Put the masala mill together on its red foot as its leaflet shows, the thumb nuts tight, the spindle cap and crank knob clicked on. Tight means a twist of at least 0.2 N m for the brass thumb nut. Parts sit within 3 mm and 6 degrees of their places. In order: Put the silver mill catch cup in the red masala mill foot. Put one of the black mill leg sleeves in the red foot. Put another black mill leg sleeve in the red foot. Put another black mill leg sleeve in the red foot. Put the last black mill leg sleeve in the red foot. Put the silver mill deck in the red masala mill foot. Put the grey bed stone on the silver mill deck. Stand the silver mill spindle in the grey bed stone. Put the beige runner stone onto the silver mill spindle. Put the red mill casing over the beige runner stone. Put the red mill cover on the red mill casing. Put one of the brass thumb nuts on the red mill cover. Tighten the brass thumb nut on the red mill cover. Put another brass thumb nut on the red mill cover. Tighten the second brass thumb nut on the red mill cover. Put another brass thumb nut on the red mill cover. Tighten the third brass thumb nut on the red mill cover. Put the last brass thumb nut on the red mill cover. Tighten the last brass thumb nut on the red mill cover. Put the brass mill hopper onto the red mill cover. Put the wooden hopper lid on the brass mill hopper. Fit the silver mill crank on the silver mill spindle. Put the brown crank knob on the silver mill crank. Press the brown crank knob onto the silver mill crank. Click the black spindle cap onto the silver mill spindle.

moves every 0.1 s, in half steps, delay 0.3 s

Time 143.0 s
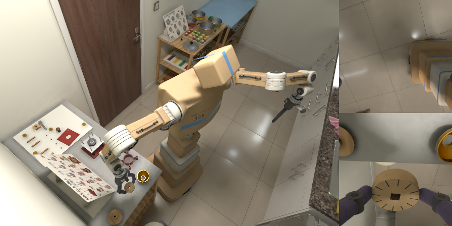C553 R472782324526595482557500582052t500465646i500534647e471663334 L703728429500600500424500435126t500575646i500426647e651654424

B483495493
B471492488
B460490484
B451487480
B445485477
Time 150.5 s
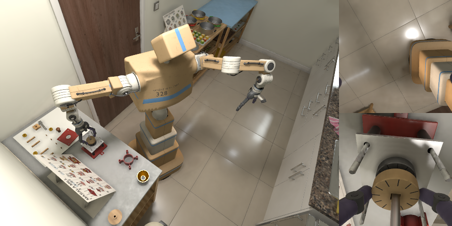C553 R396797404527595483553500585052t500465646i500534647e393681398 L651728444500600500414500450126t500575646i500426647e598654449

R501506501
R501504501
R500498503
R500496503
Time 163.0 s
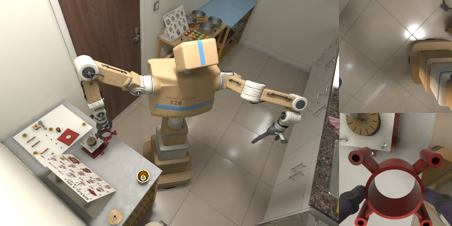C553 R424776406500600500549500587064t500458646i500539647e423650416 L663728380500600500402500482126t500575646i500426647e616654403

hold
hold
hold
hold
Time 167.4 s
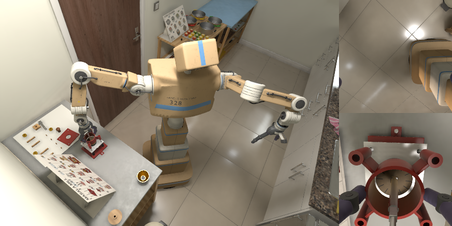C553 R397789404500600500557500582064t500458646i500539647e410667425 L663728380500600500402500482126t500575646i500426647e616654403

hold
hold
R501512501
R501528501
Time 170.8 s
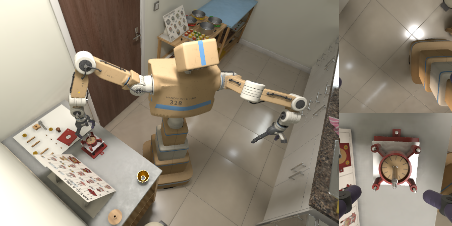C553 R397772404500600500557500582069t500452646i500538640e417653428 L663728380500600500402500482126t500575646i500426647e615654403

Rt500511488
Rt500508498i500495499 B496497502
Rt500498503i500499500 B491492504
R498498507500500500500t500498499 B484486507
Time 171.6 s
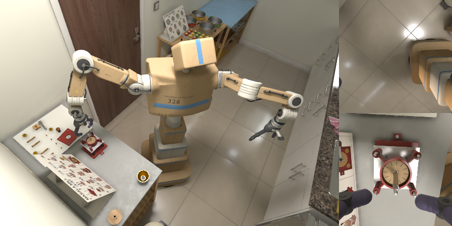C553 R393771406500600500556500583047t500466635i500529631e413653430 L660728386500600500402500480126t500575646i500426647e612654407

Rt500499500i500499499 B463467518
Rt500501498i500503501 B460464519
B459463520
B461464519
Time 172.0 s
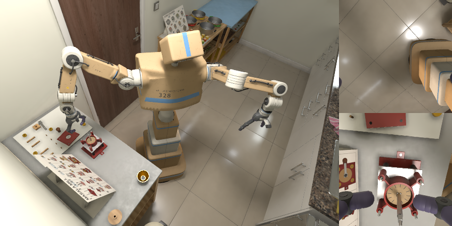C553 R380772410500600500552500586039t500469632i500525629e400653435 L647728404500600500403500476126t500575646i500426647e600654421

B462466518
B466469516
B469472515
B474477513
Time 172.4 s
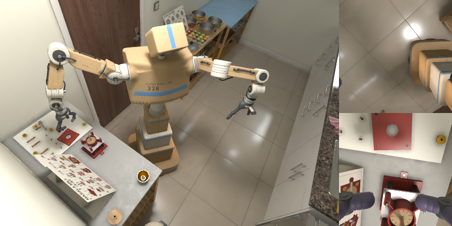C553 R364772415500600500547500588043t500470630i500529631e383653441 L631728424500600500405500470126t500575646i500426647e583654439

B480482510
B485487507
B492493504
hold
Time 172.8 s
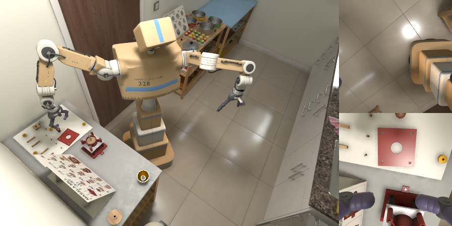C553 R353772418500600500543500590043t500470630i500529631e369653444 L619728438500600500406500466126t500575646i500426647e570654451

hold
hold
hold
hold
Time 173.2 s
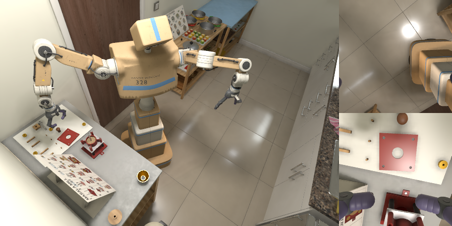C553 R350772418500600500542500591043t500470630i500529631e365653445 L616728441500600500406500465126t500575646i500426647e566654455

R496522501
R492548497
R487572496
R483590494
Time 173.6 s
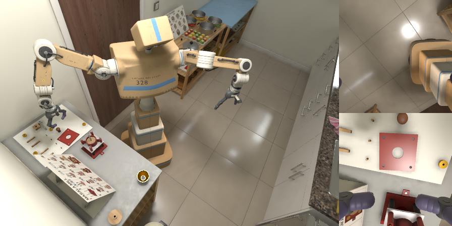C553 R350772418500600500542500591043t500470630i500529631e365653445 L616728441500600500406500465126t500575646i500426647e565654455

R483600494
R483600494
R483602494499502501500
R483596494
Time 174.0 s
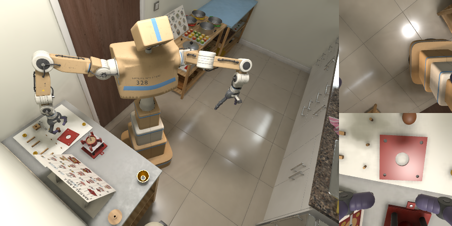C553 R347790416501600500542499591043t500470630i500529631e359667440 L616728441500600500406500465126t500575646i500426647e565654455

R486576497
R493552498
R497528500
hold
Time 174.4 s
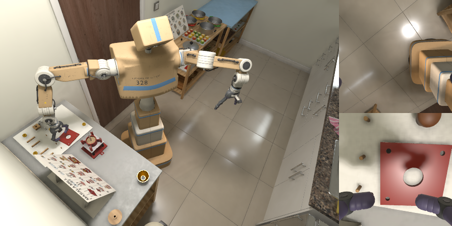C553 R343812414501600501543499590043t500470630i500529631e355689437 L616728441500600500406500465126t500575646i500426647e565654455

hold
hold
hold
hold
hold
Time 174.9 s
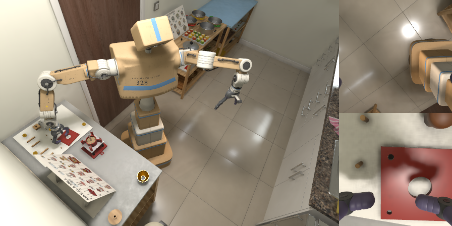C553 R342818414500600500543500590043t500470630i500529631e354697438 L616728441500600500406500465126t500575646i500426647e566654455

R499496501
hold
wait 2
R504516501
R506534500
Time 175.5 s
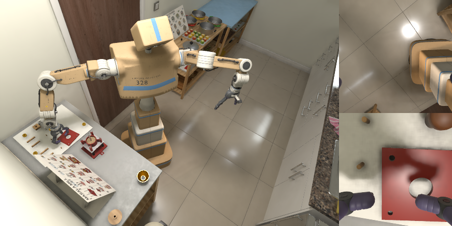C553 R342818414500600500543500590043t500470630i500529631e354697438 L616728441500600500406500465126t500575646i500426647e565654455

R504534501
R503524503
R503510503
hold
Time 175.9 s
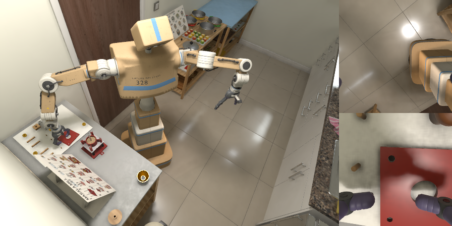C553 R342823413500600500543500590043t500470630i500529631e355702438 L616728441500600500406500465126t500575646i500426647e565654455

hold
hold
R500498503
R500500503
R501504501
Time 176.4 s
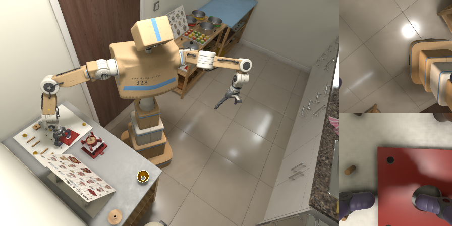C553 R343825413500600500543500590043t500470630i500529631e355705438 L616728441500600500406500465126t500575646i500426647e565654455

R501504501
R500502503
R500496503
hold
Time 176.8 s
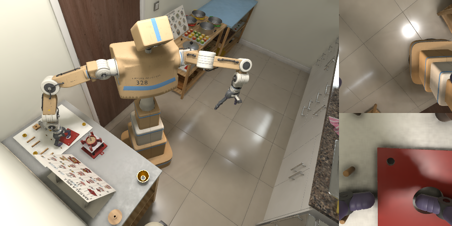C553 R343826413500600500543500590043t500470630i500529630e355706438 L616728441500600500406500465126t500575646i500426647e565654455

hold
hold
hold
hold
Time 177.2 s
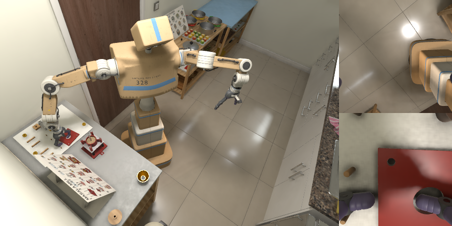C553 R342826413500600500543500590043t500470630i500529630e355707438 L616728441500600500406500465126t500575646i500426647e565654455

Rt500506500i500495500
hold
Rt500505500
Rt500498500
Rt500501499i500495498
Rt500505497i500490496
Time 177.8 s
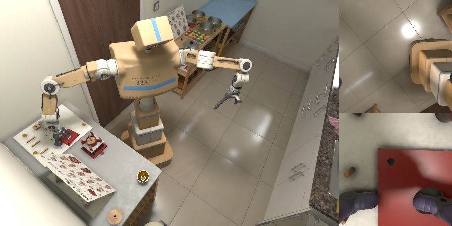C553 R342826413500600500543500590035t500474630i500526630e355706438 L616728441500600500406500465126t500575646i500426647e565654455

R500498503t500509496i500486494
R500500503t500508497i500488495
Rt500509497i500486495
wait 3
R500480503
R500460503
R501438501t500508497i500487494
R503428503i500486493
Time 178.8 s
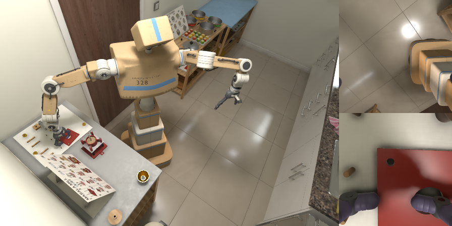C553 R342826413500600500543500590033t500475629i500524630e355707438 L616728441500600500406500465126t500575646i500426647e565654455

R501434504i500485492
R501450504
R503472503
hold
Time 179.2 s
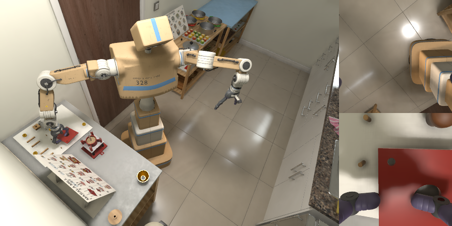C553 R342815413500600500543501590032t500476629i500524631e354694437 L616728441500600500406500465126t500575646i500426647e566654455

hold
R500496503
hold
B496498505
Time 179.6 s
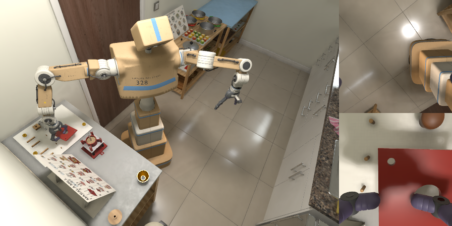C553 R343809413500600500543500590032t500475630i500524631e355688437 L616728441500600500406500465126t500575646i500426647e565654455

B488494512
B480489520
B473484529
B466480537
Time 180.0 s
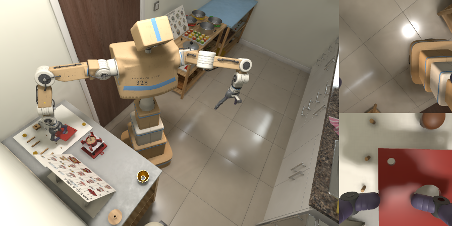C553 R343809413500600500542500591032t500475630i500524631e354688437 L616728442500600500406500465126t500575646i500426647e565654456

B460477543
B456474547
B451471553
B449469556
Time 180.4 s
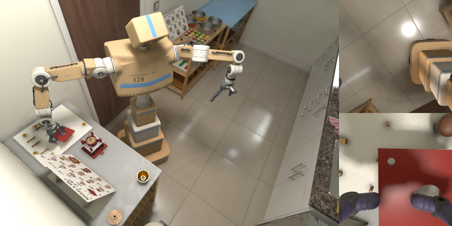C553 R339809409500600500534500594032t500475630i500524631e349688434 L610728462500600500410500457126t500575646i500426647e557654471

B449469555
Ri500484491 B448469556
B450470554
B453472550
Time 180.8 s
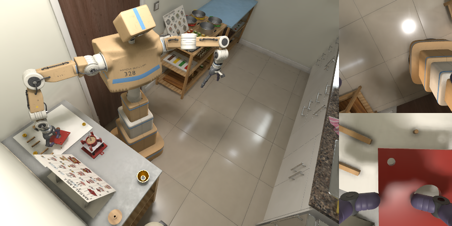C553 R335809403500600500519500598032t500475630i500524631e341688428 L594728496500600500418500443126t500575646i500426647e541654497

B458475545
B463478541
B471483532
B477487524
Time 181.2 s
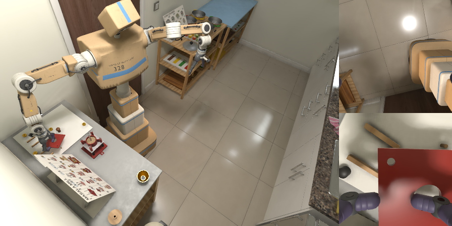C553 R332809394500600500503500600032t500475630i500524631e334688421 L572728528500600500428500431126t500575646i500426647e520654521

B484491516
B493496508
hold
hold
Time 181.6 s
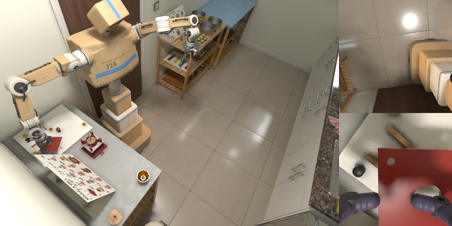C553 R331809389500600500493500600032t500475630i500524631e330688416 L556728547500600500435500424126t500575646i500426647e505654535

hold
hold
hold
hold
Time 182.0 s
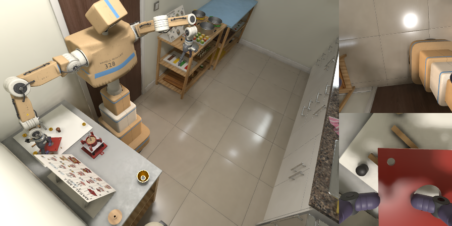C553 R331809388500600500491500600032t500475630i500524631e330688415 L554728549500600500436500423126t500575646i500426647e503654536

hold
hold
hold
R480500508500506500500
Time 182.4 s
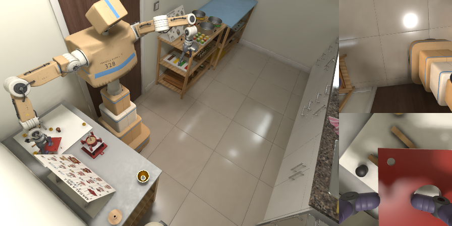C553 R331809388500600500492500600032t500475630i500524631e330688415 L554728549500600500436500423126t500575646i500426647e503654536

R459504515500514500500
R437510522500524500500
R423512524500532500500t500507498i500484490
R415514527500538500500
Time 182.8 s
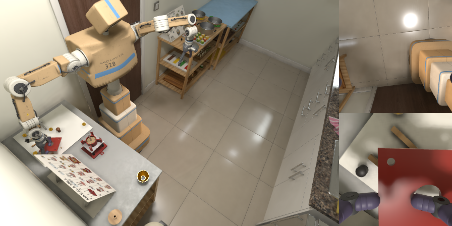C553 R330809388500600500493500600032t500475630i500524631e329688415 L554728549500600500436500423126t500575646i500426647e503654536

R412516527500540500500
R412516527500542500500
R412514527499542501500
R415514527499540501500
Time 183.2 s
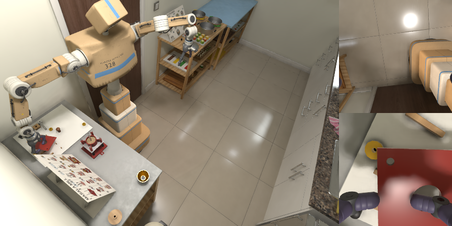C553 R314813393500600500516500599032t500475630i500523630e328692416 L554728549500600500436500423126t500575646i500426647e503654536

R425514523500532500500
R440516519500524500500
R460516514499516501500
R481510510499508501500t500509496i500486493
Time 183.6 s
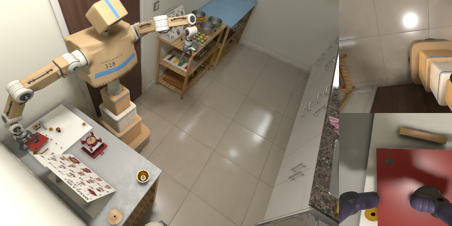C553 R295817398500600500546500589032t500474631i500523630e325702418 L554728549500600500436500423126t500575646i500426647e503654536

R494504506
R499500501
hold
hold
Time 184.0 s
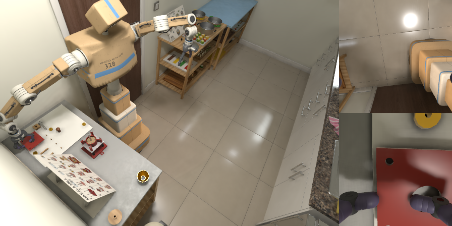C553 R286821401500600500557500582032t500474631i500523630e323712423 L554728549500600500436500423126t500575646i500426647e503654536

hold
hold
hold
R501496504
hold
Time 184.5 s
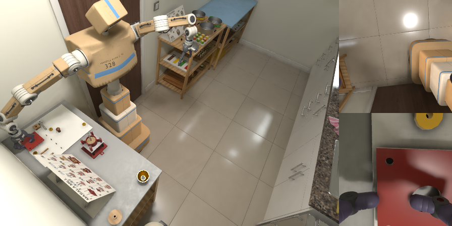C553 R285822401500600500557500582032t500474631i500523630e323713424 L554728549500600500436500423126t500575646i500426647e503654536

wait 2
R503496503
R503500503
R500504503
R501506504
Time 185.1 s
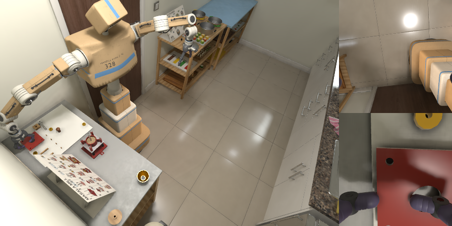C553 R286822401500600500557500582032t500474631i500523630e323713424 L554728549500600500436500423126t500575646i500426647e503654536

R501504504
R500496503
hold
hold
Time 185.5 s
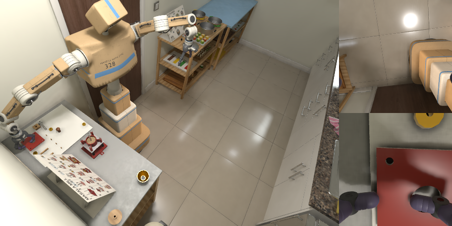C553 R286823401500600500557500582032t500474631i500523630e323714424 L554728549500600500436500423126t500575646i500426647e503654536

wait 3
Rt500508496i500489495
Rt500503499i500496499
Rt500499500i500501500
Rt500497500i500503500
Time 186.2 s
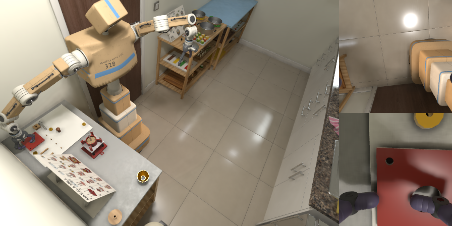C553 R286823401500600500557500582032t500474631i500523630e323714424 L554728549500600500436500423126t500575646i500426647e503654536

Rt500494500i500505500
Ri500506500
Rt500498499
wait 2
Ri500501501
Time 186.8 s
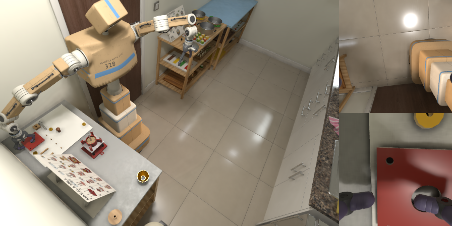C553 R286823401500600500557500582043t500469631i500528630e323714424 L554728549500600500436500423126t500575646i500426647e503654536

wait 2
R500486503
R501472504
R507458513
R514452523
R522460534
